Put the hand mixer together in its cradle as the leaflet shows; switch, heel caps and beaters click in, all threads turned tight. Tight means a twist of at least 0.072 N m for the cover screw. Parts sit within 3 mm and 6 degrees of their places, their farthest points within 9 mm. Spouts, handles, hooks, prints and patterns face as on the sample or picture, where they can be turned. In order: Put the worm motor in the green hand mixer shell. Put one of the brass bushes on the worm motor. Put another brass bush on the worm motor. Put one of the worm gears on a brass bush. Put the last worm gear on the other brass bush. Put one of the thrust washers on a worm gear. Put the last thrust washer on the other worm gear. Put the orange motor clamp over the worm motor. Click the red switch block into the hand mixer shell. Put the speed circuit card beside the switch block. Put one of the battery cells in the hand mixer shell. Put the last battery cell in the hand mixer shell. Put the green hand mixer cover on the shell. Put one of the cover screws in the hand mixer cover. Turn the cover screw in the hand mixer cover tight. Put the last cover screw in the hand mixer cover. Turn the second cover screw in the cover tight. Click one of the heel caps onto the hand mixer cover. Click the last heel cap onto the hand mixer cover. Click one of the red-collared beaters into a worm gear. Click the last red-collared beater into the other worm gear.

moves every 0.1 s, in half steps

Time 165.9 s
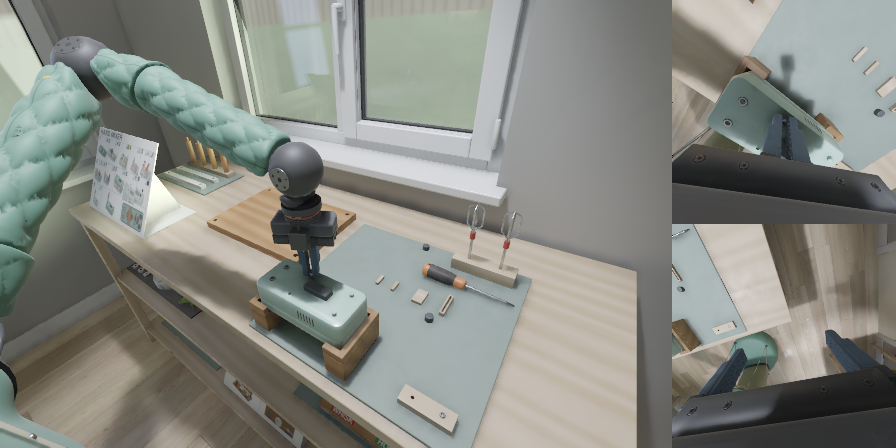C532 R580562284500600500575500434110e550517161 L482607373500600500598500483008e375514428

L498500499500614500500e509548527
L498500499498614499500
L498500499498612499500e506546523
L496500498500612500500
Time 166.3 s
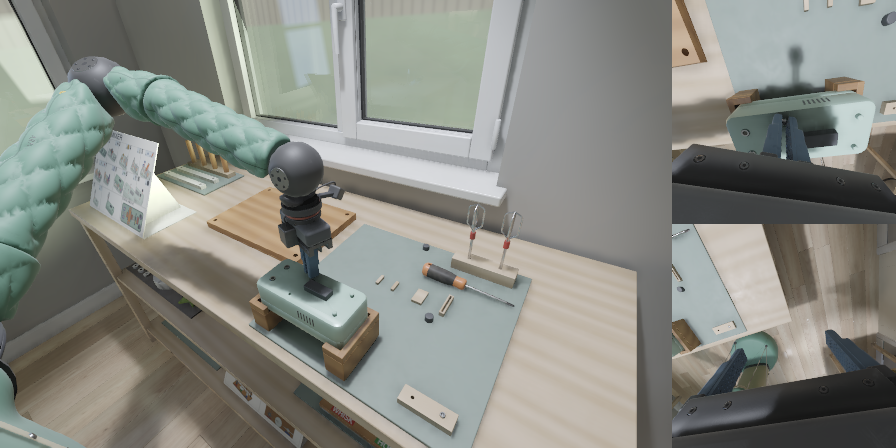C532 R580562284500600500575500434110e550517161 L482607373500600500554500416008e374523433

L496500498501612498500e509542518
L498500499500612500500
L498500499500612500500e512542517
L498500499498612499500
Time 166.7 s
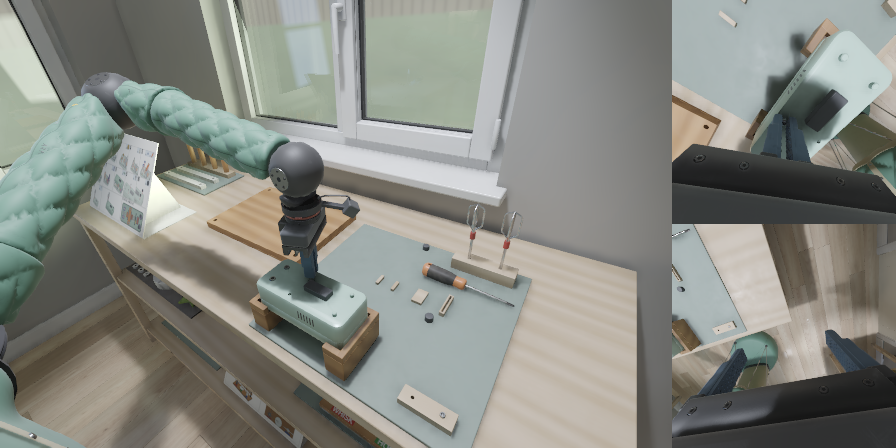C532 R580562284500600500575500434110e550517161 L482607373500600500466500406008e375531436

L498500499498610499500e508540515
L496500498500612500500
L496498498501614498500e510536512
L496498498498614499500
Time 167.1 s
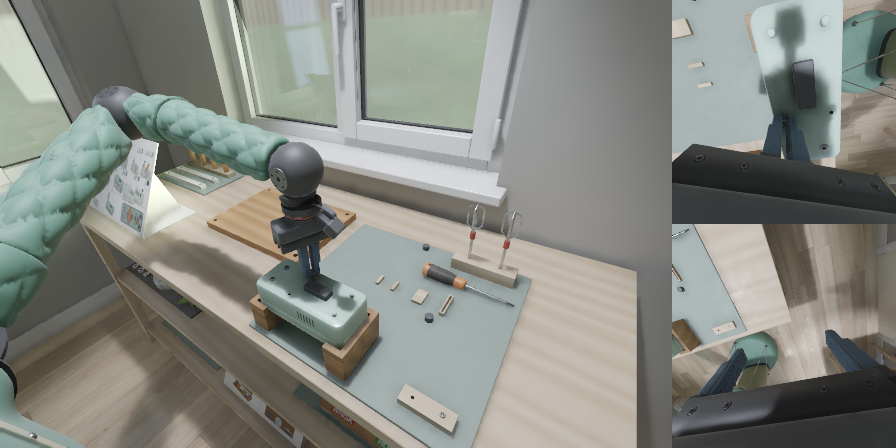C532 R580562284500600500575500434110e550517161 L482607373500600500413500450008e376539439

L498498499498614499500e508536511
L497498501500612500500
L498498499501612498500e512532508
L498498499501612498500
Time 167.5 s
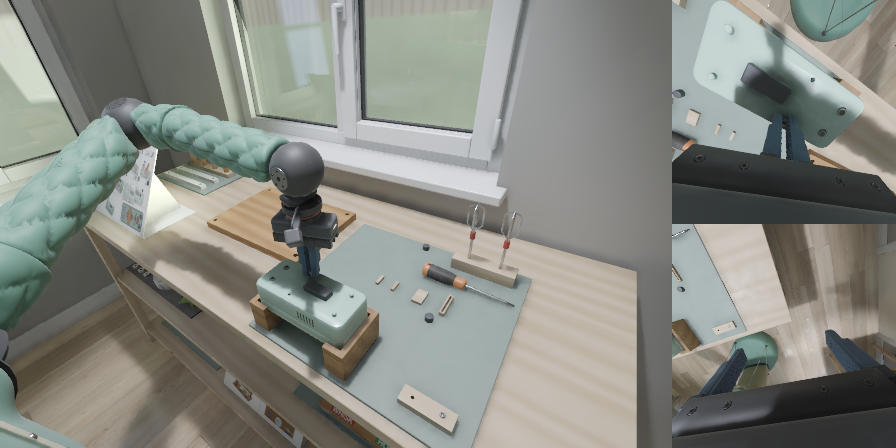C532 R580562284500600500575500434110e550517161 L482607373500600500408500539008e376545441

L498498499500612500500e512532508
L497498501498612499500e508530506
L498498499498612499500
L497498501501614498500e511530505
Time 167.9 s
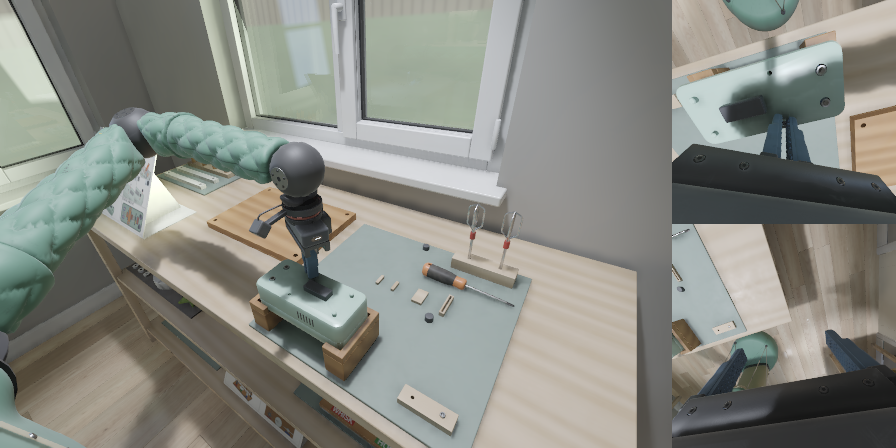C532 R580562284500600500575500434110e550517161 L483607373499600500465500594008e377551442

L496498500501608498500
L496498500500592500500
L498498499500568500500e510518503
L498498499500538500500
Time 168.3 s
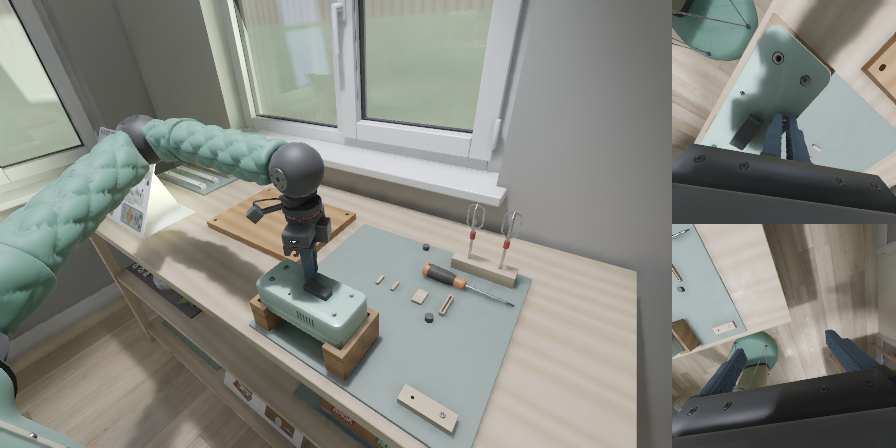C532 R580562284500600500575500434110e550517161 L482607373500600500525500597008e378556443

hold
hold
hold
L498498499498476499510
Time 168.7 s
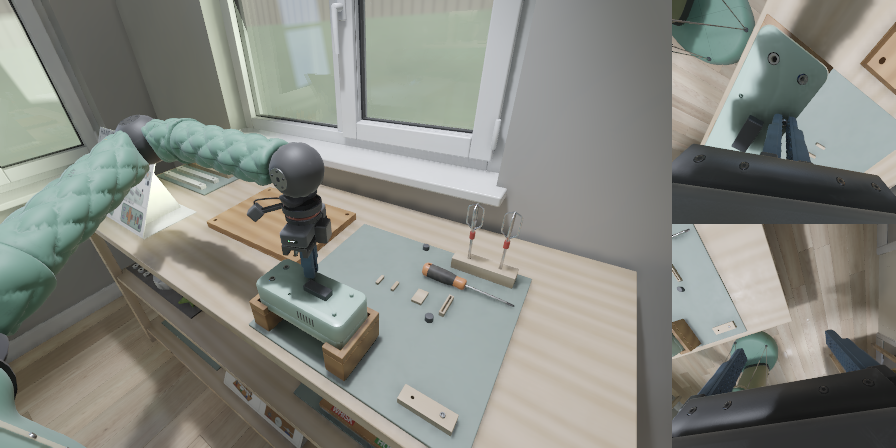C532 R580562284500600500575500434110e550517161 L482607373499600500525500597008e378556443

L496498498498448499506
L496498498500418500500e502486496
L496498498500400500500
L497496501500390500500e498474495
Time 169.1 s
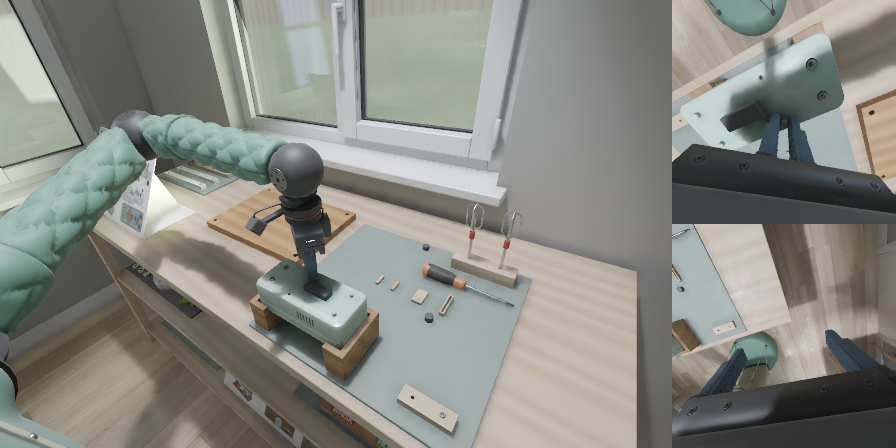C532 R580562284500600500575500434110e550517161 L482607373500600499464500593014e377553442

L497496501500390500500
L497498501500388500500e501476494
L498498499498386499500
L497498501500386500500e501476494
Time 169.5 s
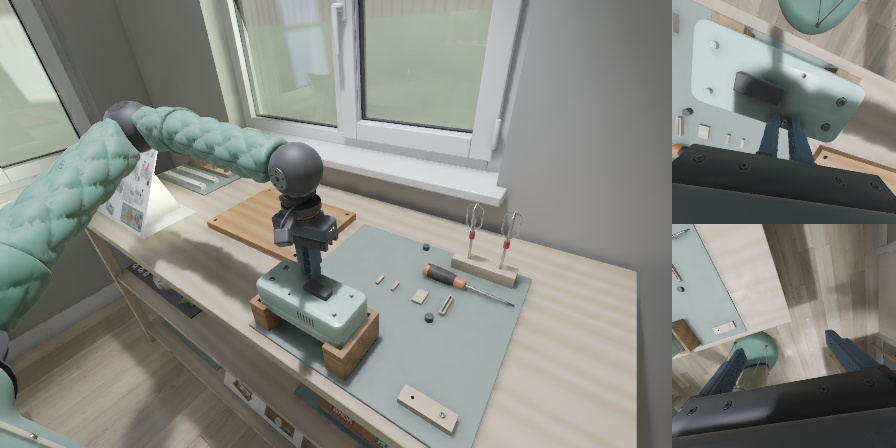C532 R580562284500600500575500434110e550517161 L482607373500600499407501537014e376547441

L497498501500388500500e502472492
L498496499500388500500
L496496498500386500500e503472490
L498498499500386500500
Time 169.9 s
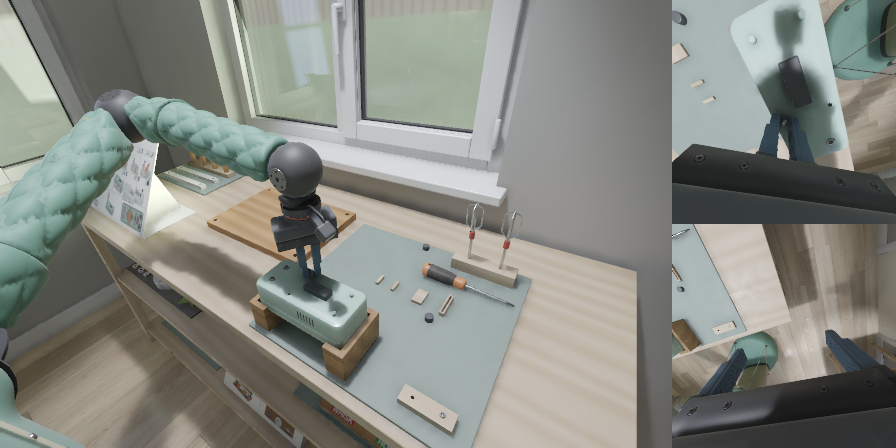C532 R580562284500600500575500434110e550517161 L482607373501600500409500458014e375541439

L497498501500388500500e503470490
L497498501498388499500
L496496500499390502500e504468488
L496498498499390502500
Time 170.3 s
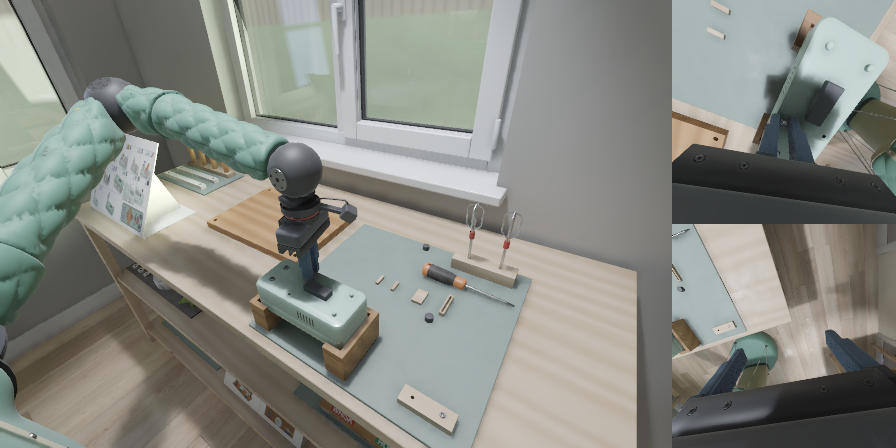C532 R580562284500600500575500434110e550517161 L482607373501600499458500409014e375534437

L498496499500386500500e505464485
L497498501500388500500
L497496501500386500500e504464484
L498498499498388499500
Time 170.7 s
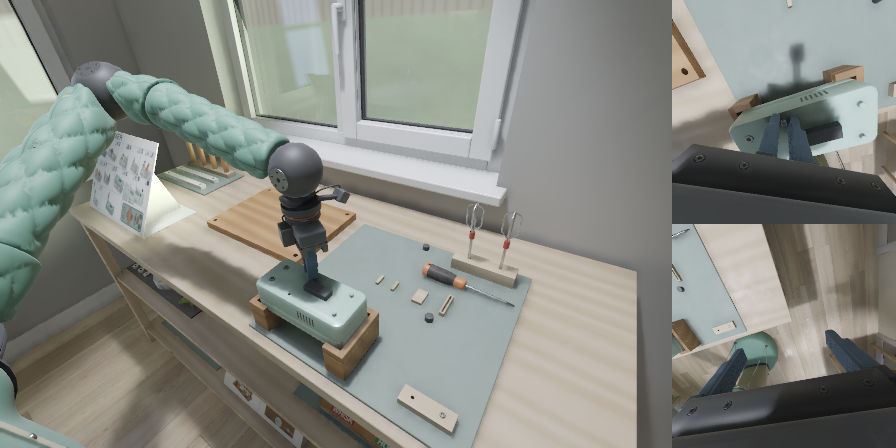C532 R580562284500600500575500434110e550517161 L482607373500600500538500408014e374526434

L498496499500390500500e507462481
L498496499500388500500
L496496498500388500500e509458478
L496498500498388499500
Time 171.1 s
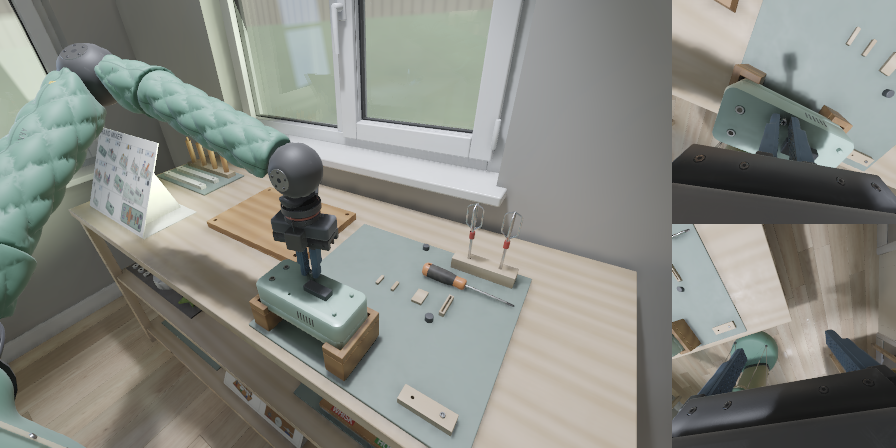C532 R580562284500600500575500434110e550517161 L482607373500600500596500473014e374517429

L497498501498386499500e509456473
L497498501499386502500
L498496499500390500500e514454469
L498496499500406500500
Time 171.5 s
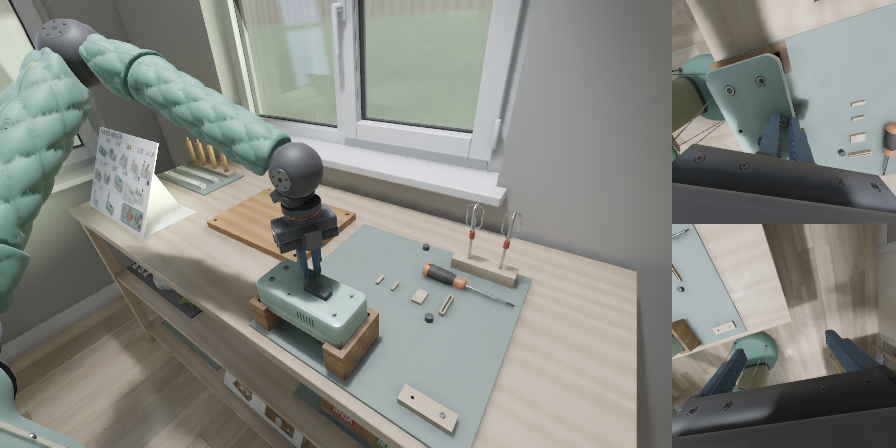C532 R580562284500600500575500434110e550517161 L482607373500600500587500550014e375507423

L496498500500432500500
L497498501500460500500
hold
hold
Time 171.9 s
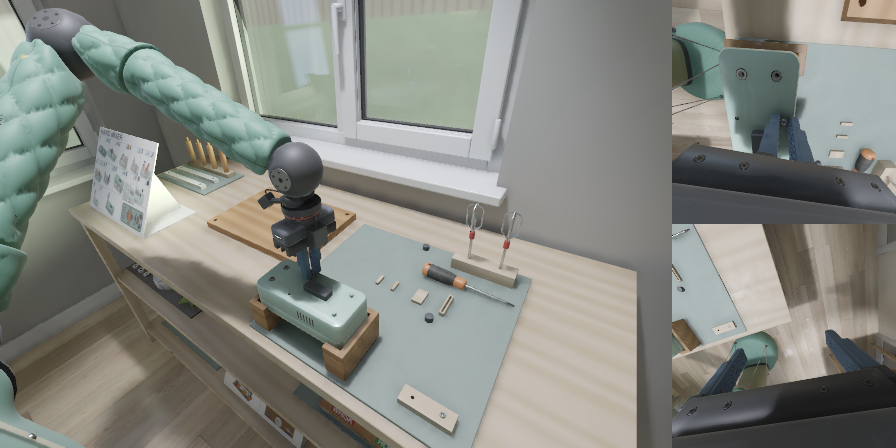C532 R580562284500600500575500434110e550517161 L482607373500600500572500570014e375503420

hold
L496498498500526500486e507512508
L496498498500554500500
L497498501500580500500e506542528
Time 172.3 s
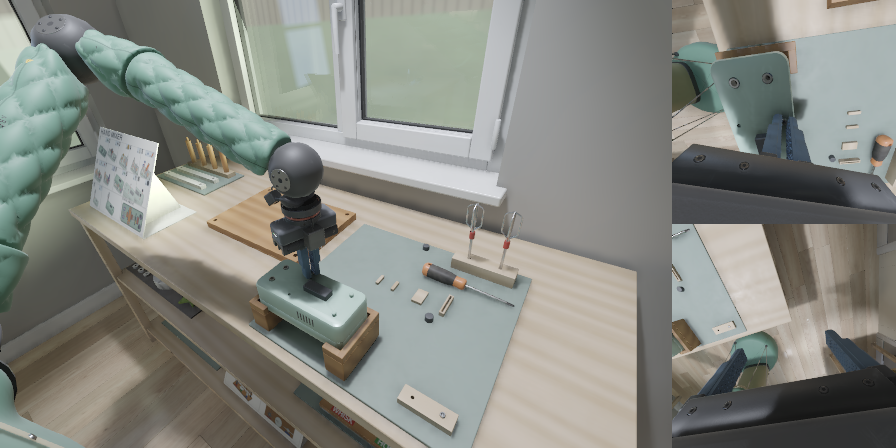C532 R580562284500600500575500434110e550517161 L482607373500600500583500555008e375505422

L497498501500600500500
L497498501500610500500e506552532
L497498501500610500500
L498498499500612500500e508548529
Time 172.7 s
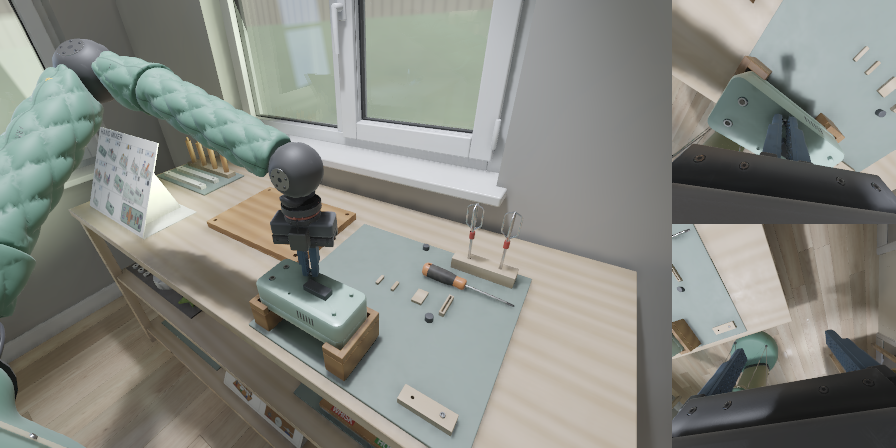C532 R580562284500600500575500434110e550517161 L482607373500600500596500473008e374515428

L496498498500612500500
L496498498500612500500e508544524
L497498501498614499500
L497498501500612500500e508542520
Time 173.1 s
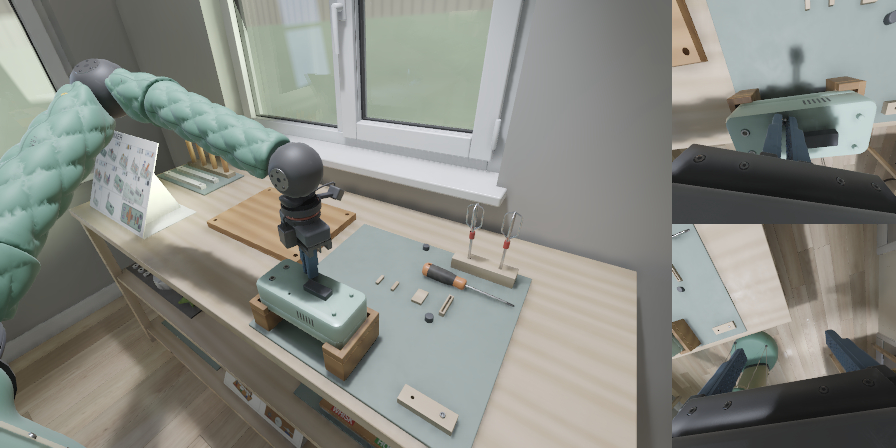C532 R580562284500600500575500434110e550517161 L482607373500600500554500416008e374525433

L498498499500612500500
L498498499500612500500e510538516
L498498499500612500500
L498498499500614500500e508538515
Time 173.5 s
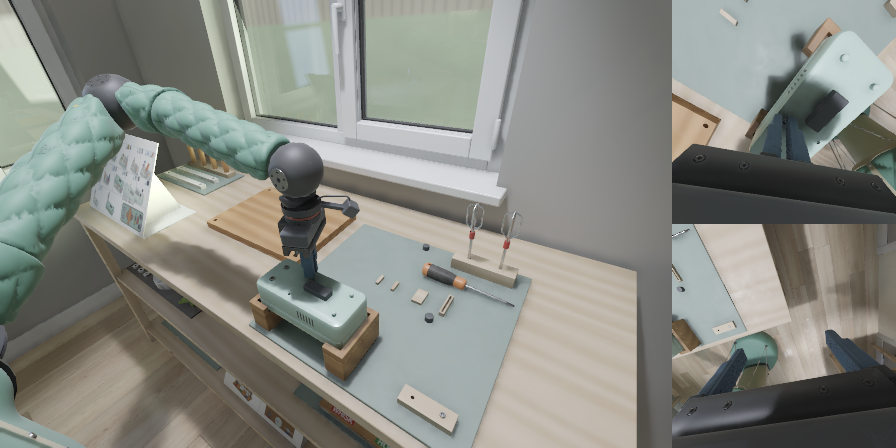C532 R580562284500600500575500434110e550517161 L482607373500600500466500406008e375532436

L497498501500614500500
L497498501500610500500e507536513
L498498499500612500500e507534513
L498498499500612500500
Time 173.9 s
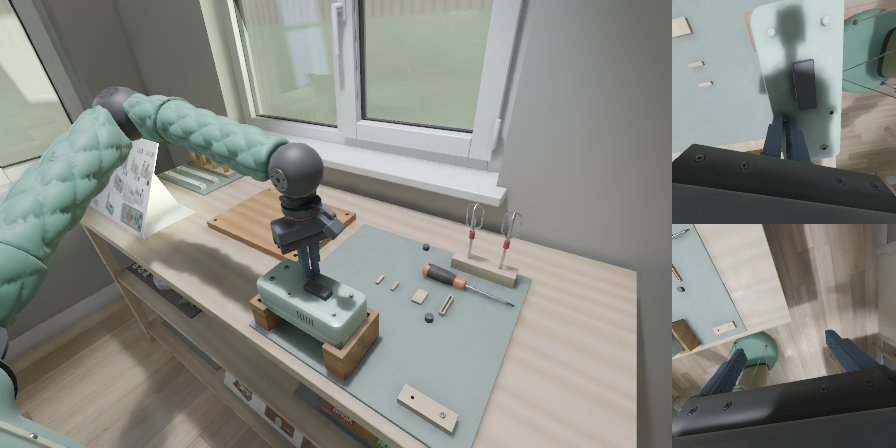C532 R580562284500600500575500434110e550517161 L482607373500600500413500450008e375539439

L496498498500614500500e507536513
L496498498498610499500e507530508
L496498498500612500500
L498498499501614498500e509534509
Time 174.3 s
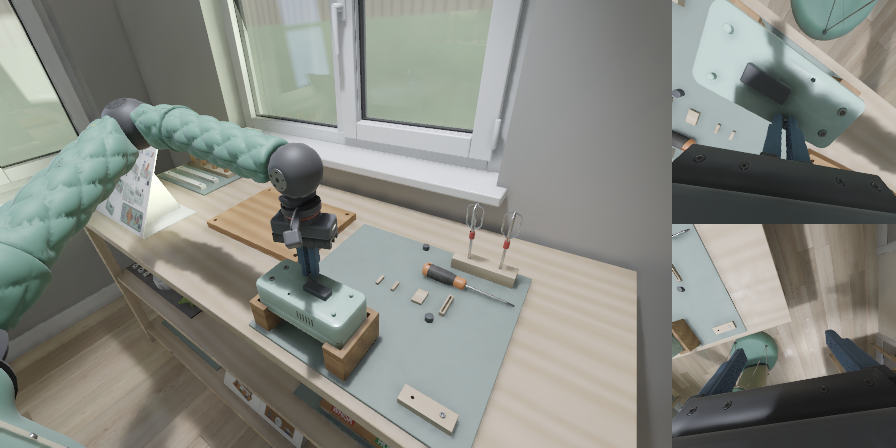C532 R580562284500600500575500434110e550517161 L482607373500600500408500540008e376545441

L498498499498612499500
L498498499498612499500e507532508
L498498499500614500500
L498498499501612498500e508530506
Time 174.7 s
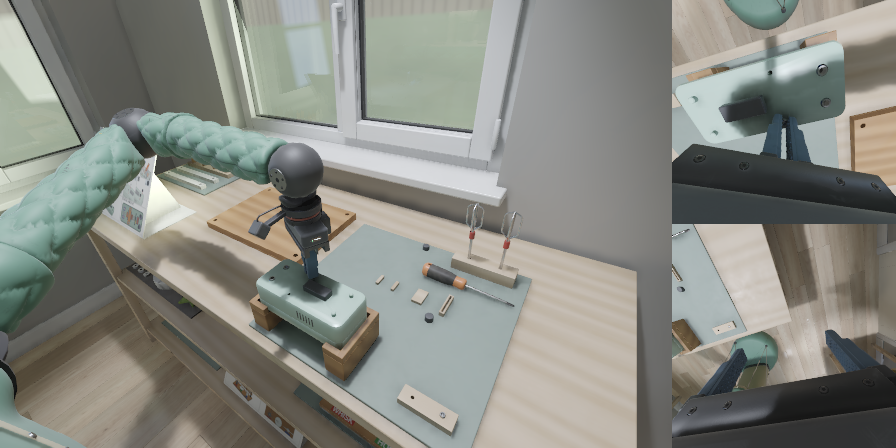C532 R580562284500600500575500434110e550517161 L482607373500600500466500594008e377551442

L497498501501608498500
L497498501500592500500e506524505
L497498501500570500500
L497498501500538500500
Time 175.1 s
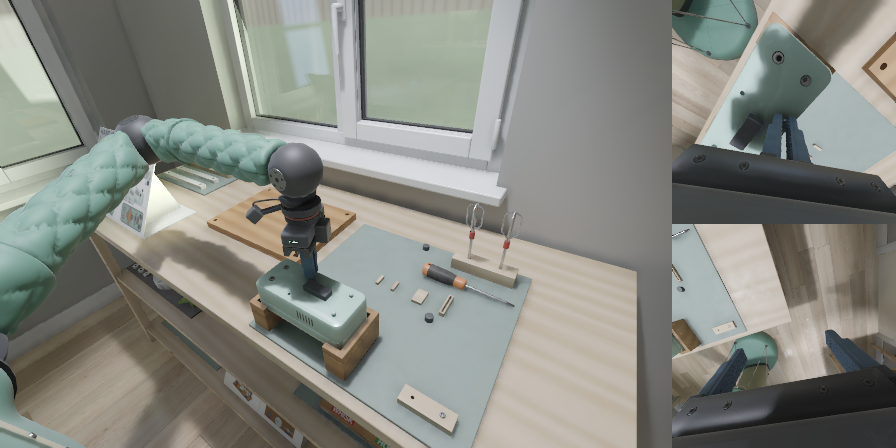C532 R580562284500600500575500434110e550517161 L482607373500600500525500597008e378556443

hold
hold
hold
L496498498500474500510
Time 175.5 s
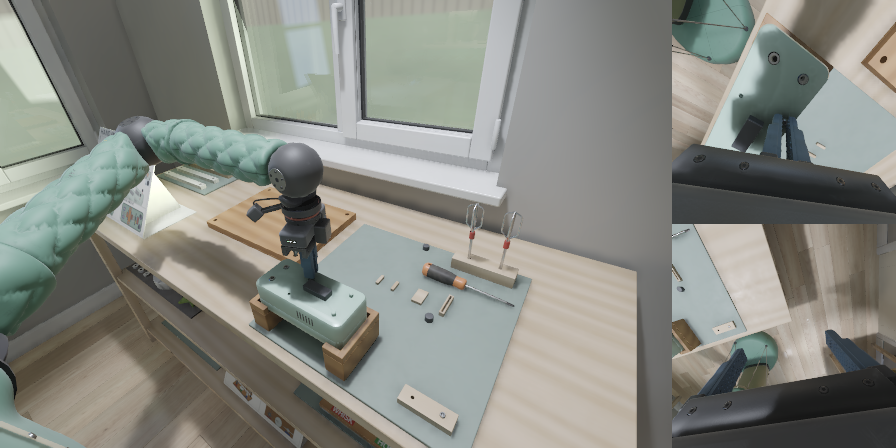C532 R580562284500600500575500434110e550517161 L482607373500600500526500597008e378556443

L496498498500446500506e504490497
L498498499500418500500
L497498501500400500500e500480496
L497498501498388499500
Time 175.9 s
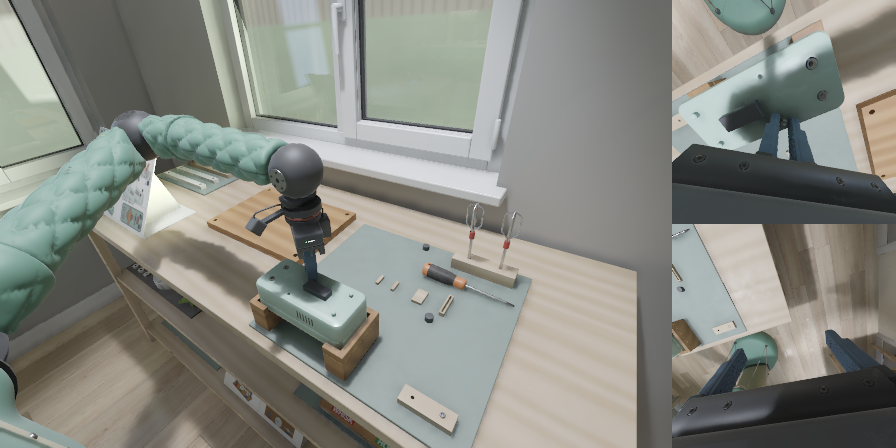C532 R580562284500600500575500434110e550517161 L482607373500600500474500596014e377553443

L496496500500388500500e500478496
L496498500500390500500e504474493
L498496499500388500500
L498498499500386500500e501474494
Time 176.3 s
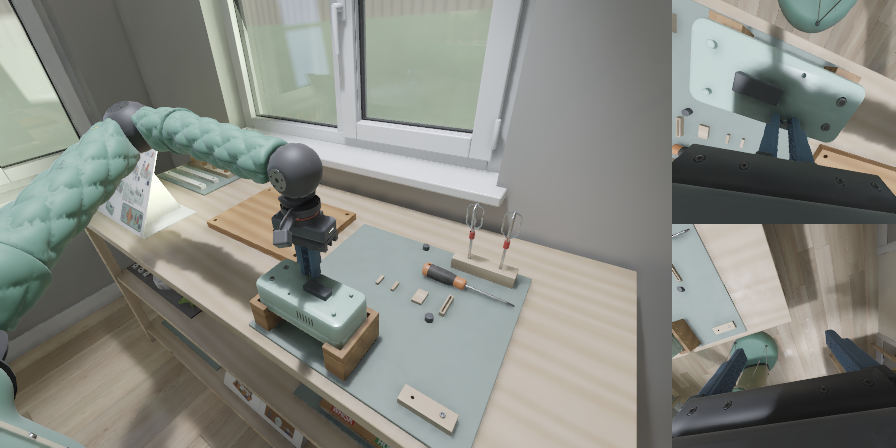C532 R580562284500600500575500434110e550517161 L482607373500600500412500548014e376547441

L498498499500386500500
L497496501500388500500e502472492
L496496500500388500500
L496496498500388500500e502472492
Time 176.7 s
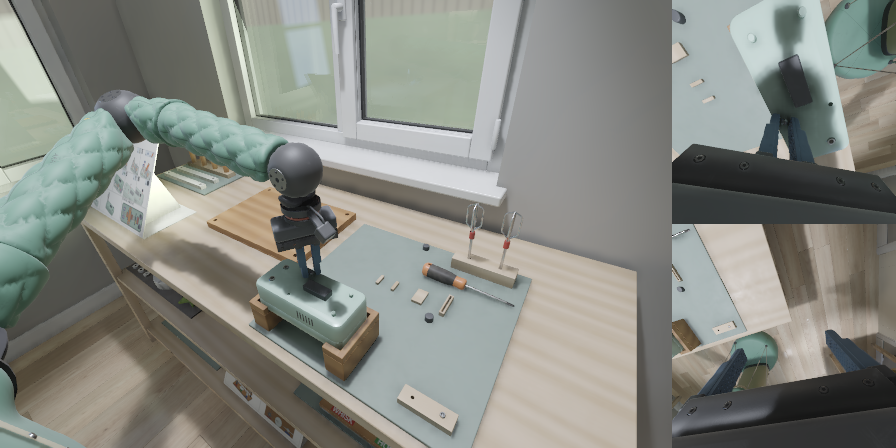C532 R580562284500600500575500434110e550517161 L482607373500600500409500459014e375541439

L498498499498386499500e503472490
L498498499500386500500
L497498501500388500500e503472490
L498498499500390500500
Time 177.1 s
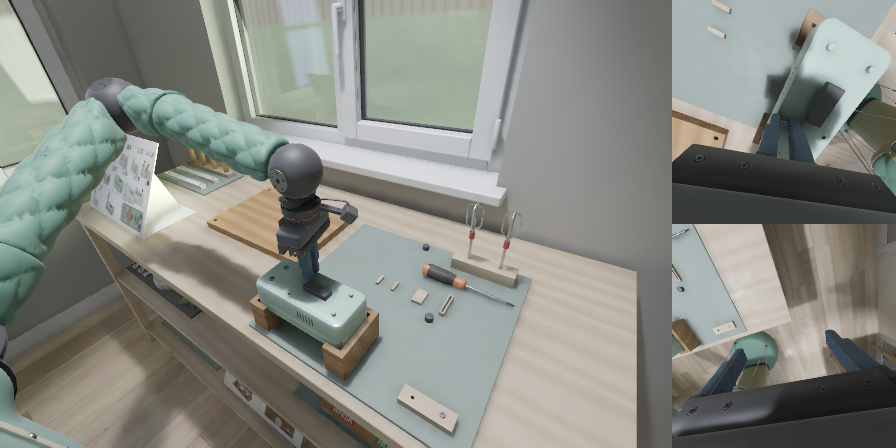C532 R580562284500600500575500434110e550517161 L482607373500600500468500405014e375534437

L497496501498388499500e503468486
L496496500498388499500
L496496500500388500500e503466486
L498498499500388500500
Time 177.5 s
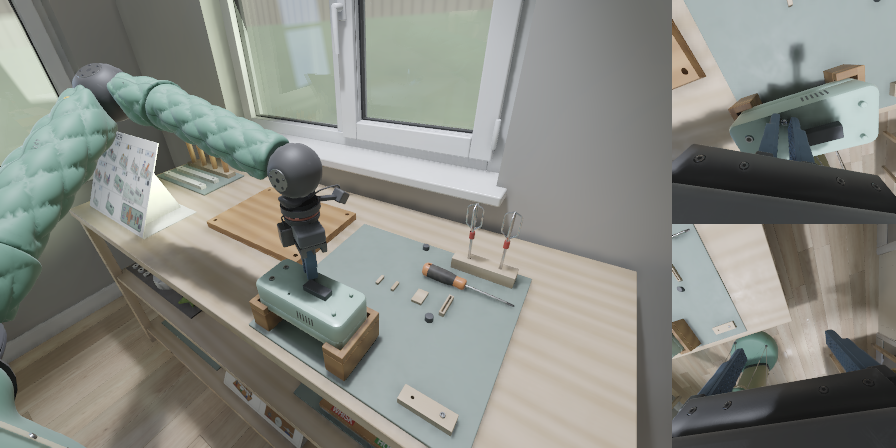C532 R580562284500600500575500434110e550517161 L482607373500600500547500412014e374527434

L500496500500388500500e509462482
L498498499500388500500
L496498498500388500500e509460478
L496498500498386499500
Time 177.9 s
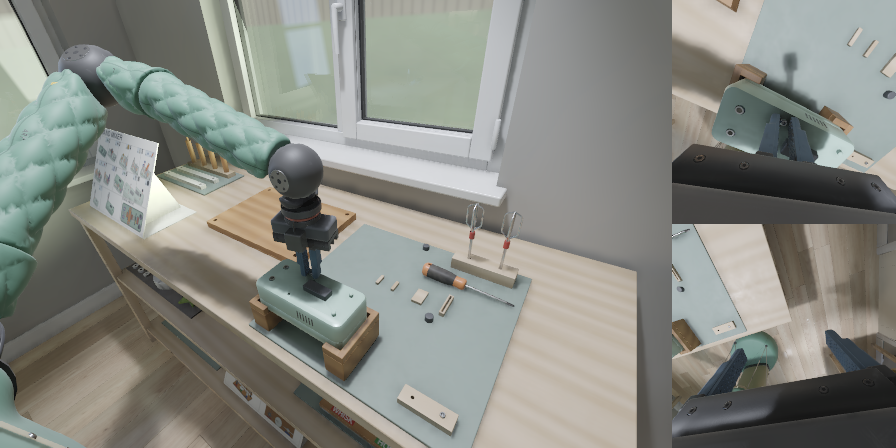C532 R580562284500600500575500434110e550517161 L482607373500600500597500474014e375518430

L497496501500388500500e508458475
L497496501500390500500
L498496499500392500500e513454471
L498498499500406500500
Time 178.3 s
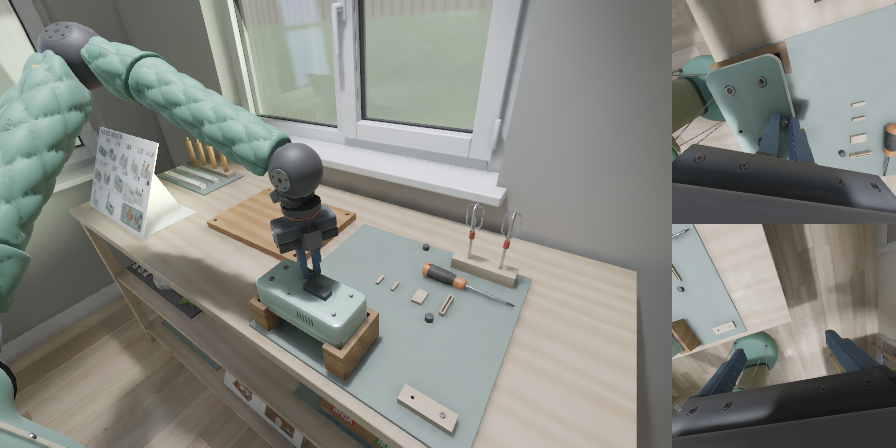C532 R580562284500600500575500434110e550517161 L482607373500600500590500543014e375508424

L498498499500432500500
L496498500500462500500
L497496501501486498500
L497498501
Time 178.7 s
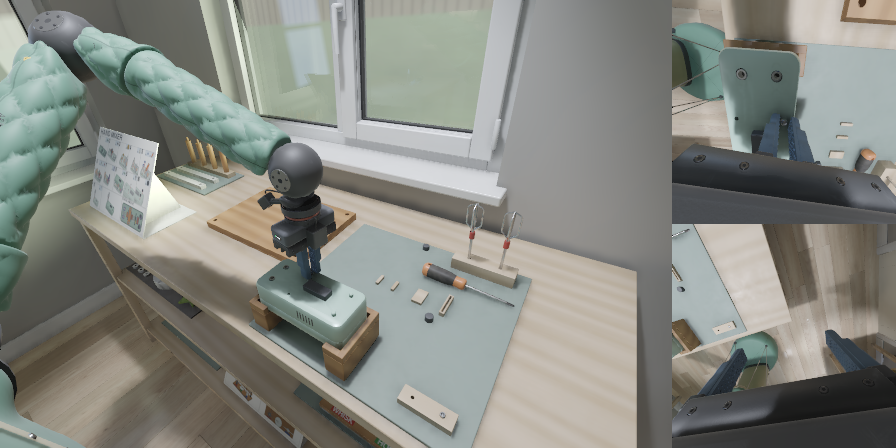C532 R580562284500600500575500434110e550517161 L482607373500600500572500570014e375504421

hold
L496498498500504500486
L496498498500526500500e507514508
L497498501500552500500
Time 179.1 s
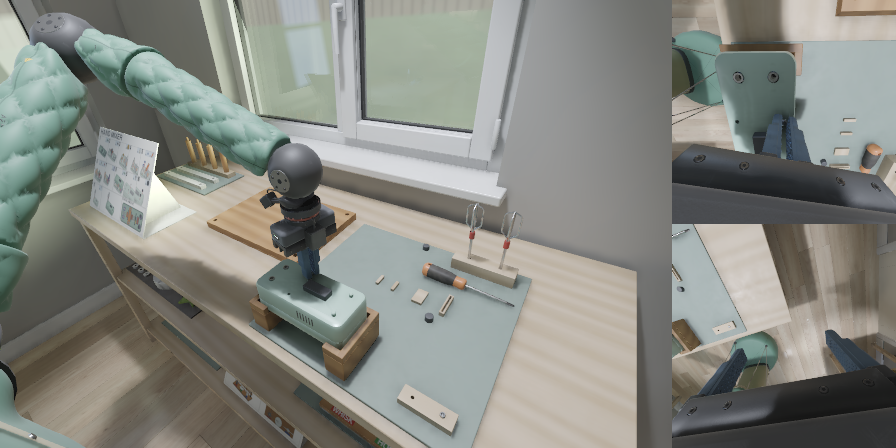C532 R580562284500600500575500434110e550517161 L482607373500600500577500564008e375505422

L497498501500580500500e506542528
L497498501498600499500
L496498498498610499500e506552532
L496498498500614500500
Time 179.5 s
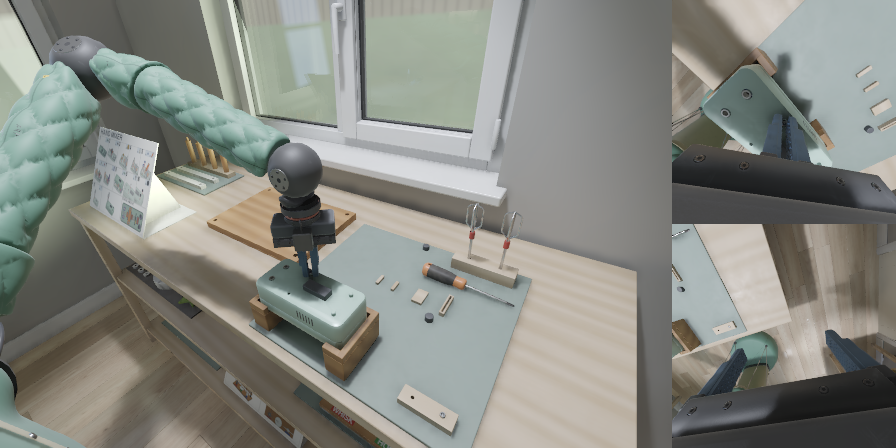C532 R580562284500600500575500434110e550517161 L482607373500600499600500503008e374514428

L496498498500614500500e510548525
L497498501500612500500
L497498501498612499500e506546523
L497498501498612499500
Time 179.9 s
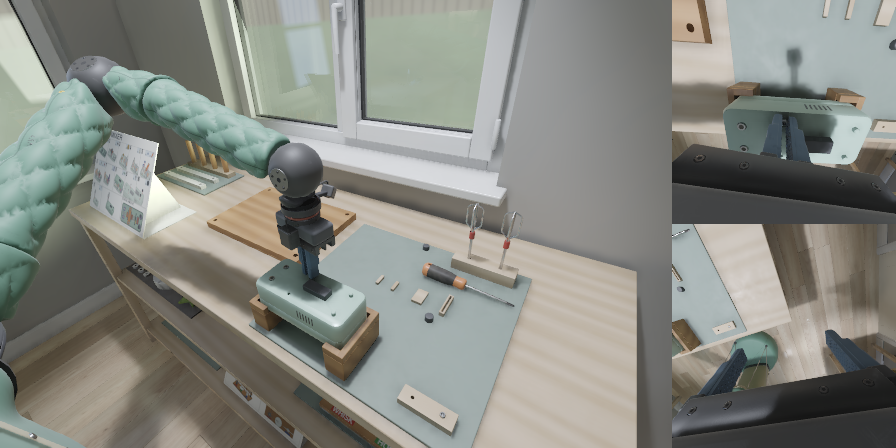C532 R580562284500600500575500434110e550517161 L482607373500600499562499422008e374523432

L497498501501612498500e509542518
L497498501501612498500
L498498499500612500500e509540518
L497498501500614500500
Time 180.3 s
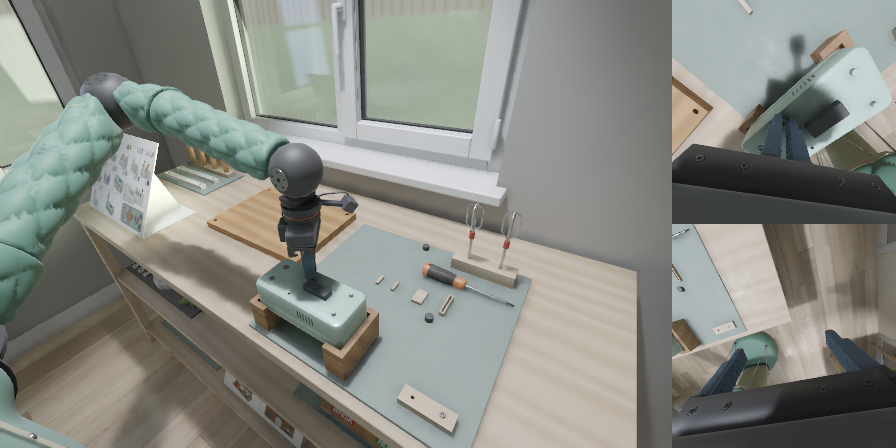C532 R580562284500600500575500434110e550517161 L482607373500600499496499400008e374531436

L498498499500614500500e511538514
L496498498500614500500
L496498498500610500500e510534512
L498498499498612499500
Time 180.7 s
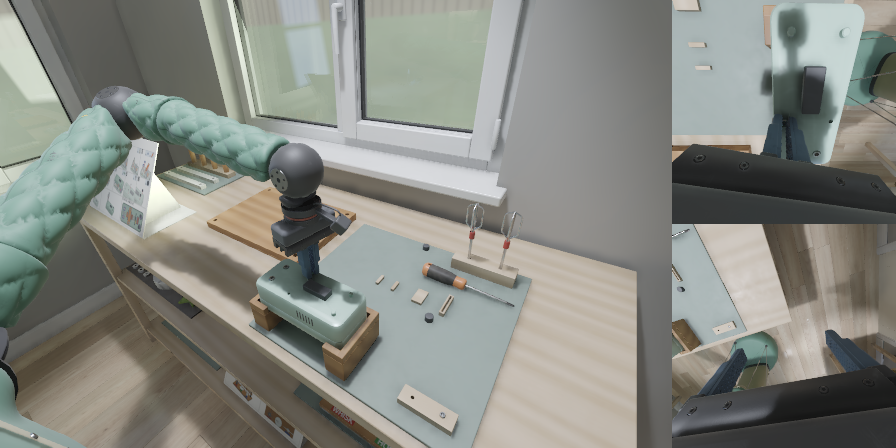C532 R580562284500600500575500434110e550517161 L482607373499600500425499434008e375539439

L498498499498614499500e510536512
L497498501500614500500
L498498499501612498500e509530509
L498498499501614498500
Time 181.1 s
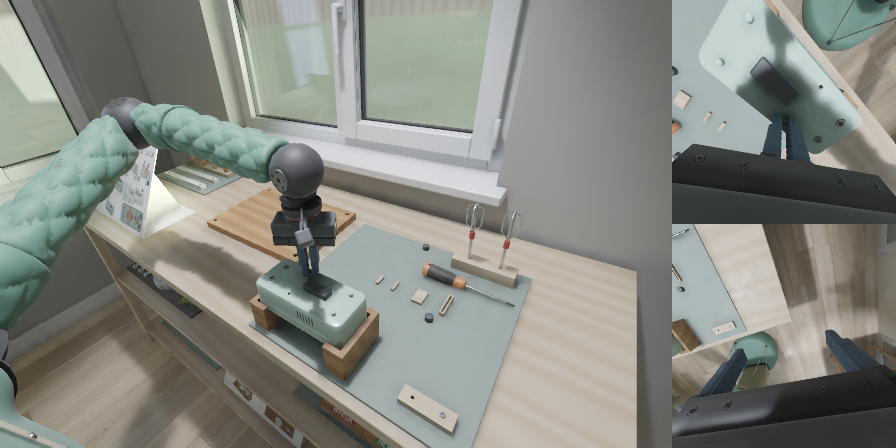C532 R580562284500600500575500434110e550517161 L482607373499600500401499510008e376545441

L496498498498614499500e507532508
L496498500498612499500
L497498501500614500500e507530508
L497498501501612498500
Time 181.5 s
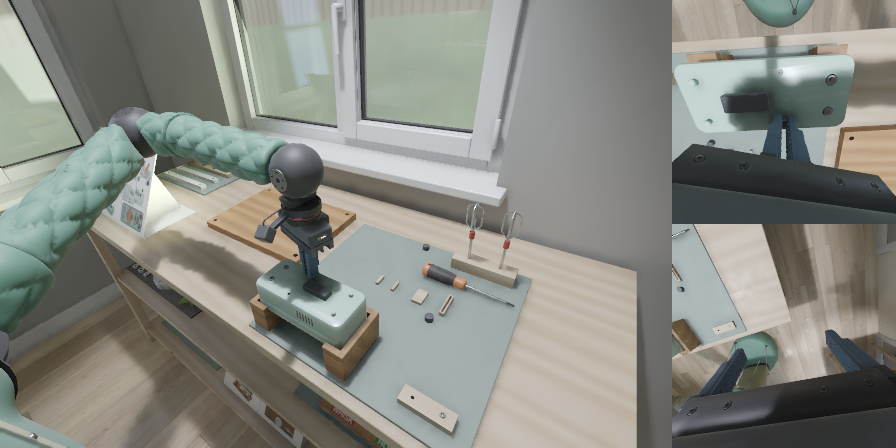C532 R580562284500600500575500434110e550517161 L482607373500600500448500585008e377551442

L498498499501614498500e508530506
L496498498500610500500
L496498498500594500500e509526505
L497498501500568500500
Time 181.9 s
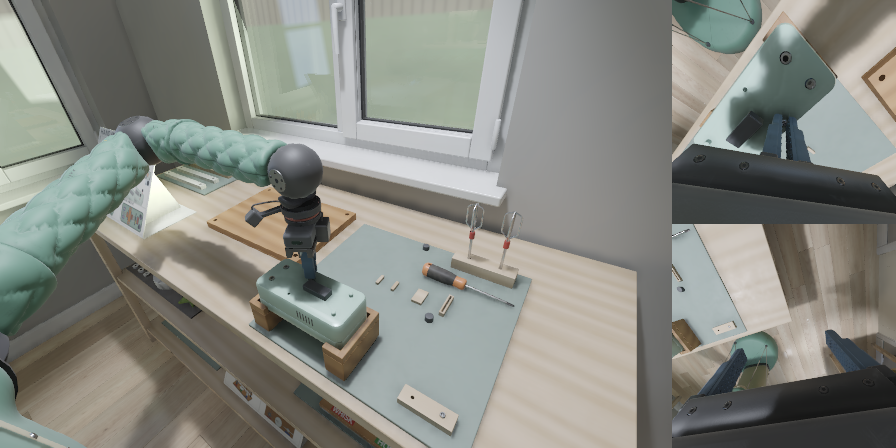C532 R580562284500600500575500434110e550517161 L482607373500600500517500598008e378556443

L497498501500540500500
hold
hold
hold
